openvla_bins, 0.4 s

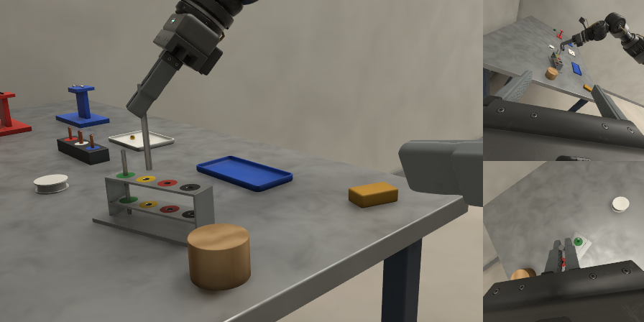R -126 -69 633, -59 81 6, -28 -27 92, 7. L 124 -25 234, -50 -3 87, 78 -45 43, 110. Camera 271, -4 -96 -29

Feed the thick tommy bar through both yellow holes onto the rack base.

125 132 132 128 128 128 0 128 128 128 128 128 128 255
